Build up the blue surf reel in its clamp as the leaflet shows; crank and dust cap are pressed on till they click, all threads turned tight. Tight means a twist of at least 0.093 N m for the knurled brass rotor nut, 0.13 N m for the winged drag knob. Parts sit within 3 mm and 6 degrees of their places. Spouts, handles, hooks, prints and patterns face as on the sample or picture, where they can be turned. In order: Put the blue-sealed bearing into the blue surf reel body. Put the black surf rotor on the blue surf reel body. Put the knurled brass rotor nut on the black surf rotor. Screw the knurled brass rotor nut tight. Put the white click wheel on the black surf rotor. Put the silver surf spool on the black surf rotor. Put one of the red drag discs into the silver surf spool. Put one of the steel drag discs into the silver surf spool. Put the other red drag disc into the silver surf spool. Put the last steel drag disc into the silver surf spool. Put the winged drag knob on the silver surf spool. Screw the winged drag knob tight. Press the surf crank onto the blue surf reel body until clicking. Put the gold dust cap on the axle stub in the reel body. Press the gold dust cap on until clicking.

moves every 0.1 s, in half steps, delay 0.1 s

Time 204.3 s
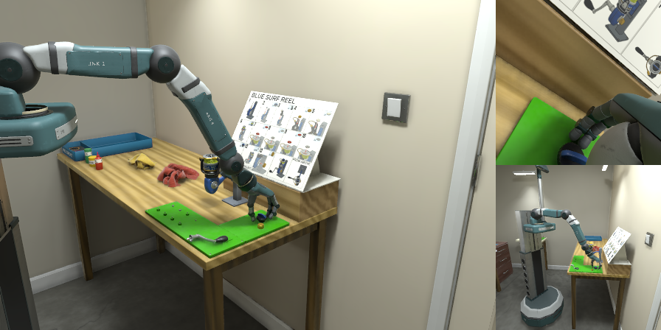C517 R514643549500600500590500543043t515518625i524576625m507576625e446517512

Rt500504500i500495500m500495500
Rt500505500i500495500m500495500
Rt500505500i500495500m500495500
Rt499500500i500495500m499500500
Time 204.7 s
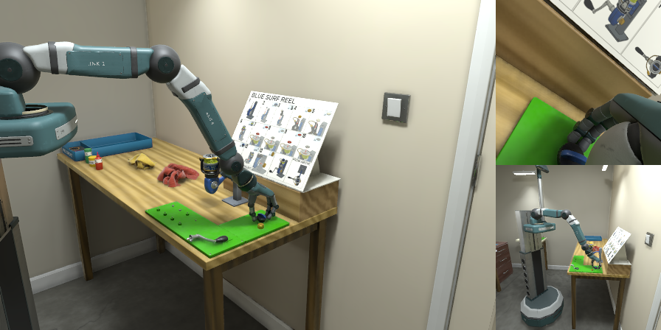C517 R514643549500600500590500543034t516522625i524570625m507570625e446517512

Rt500504499i500499499m500498499
Rt500510498i499497499m500496498
Rt501514497i499496499m500494498
Rt501510498i499496499m500496499
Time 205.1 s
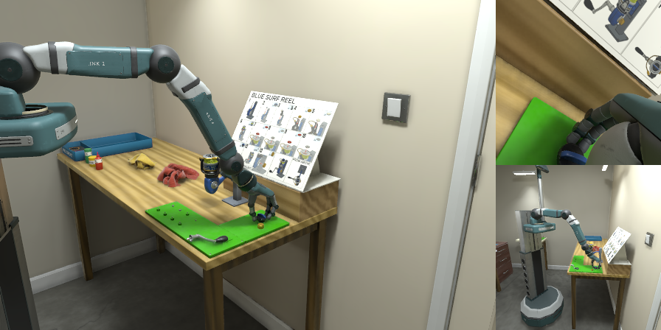C517 R514643549500600500590500543032t515522625i524568625m506569625e446517512

Rt501510498i500495499m500495499
hold
hold
R500492500
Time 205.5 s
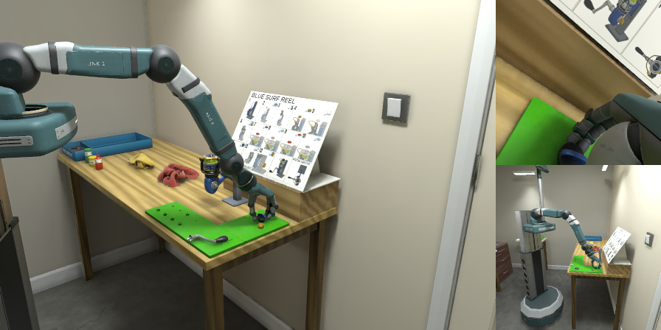C517 R514643549500600500590500543031t516523624i524568625m506569625e446517512

R500486500
R500478500
R497470501t501511498i499495499m500494498
R489452508500498500500
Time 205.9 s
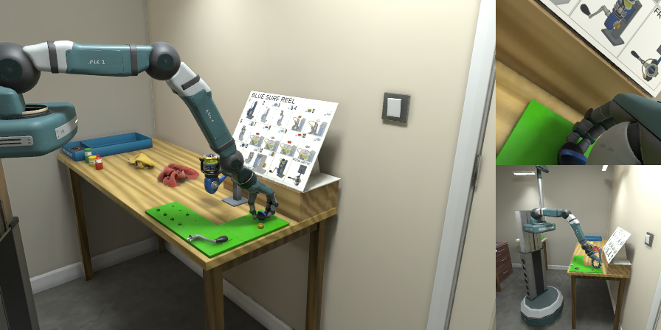C517 R514641549500600500590500543031t516523624i524568625m507569626e446514512

R478434516500494500500
R463422524500492500500
R452416532500492500500t501512497i499494499
R448410536499490502500t501514497m500493498
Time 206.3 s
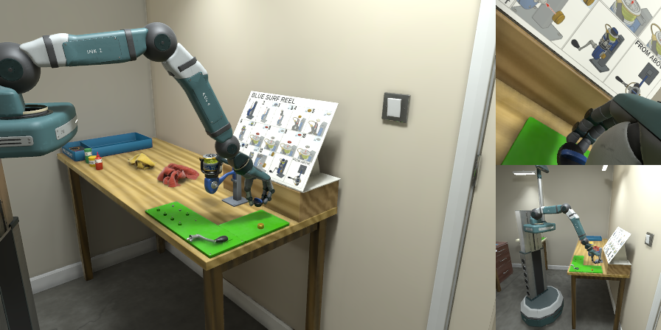C517 R510628552500600500589500546031t516523624i524568625m507569625e444501514

R446410535499490502500
R446412535499490502500i499493498
R445412537499490502500
R444414539499488502500
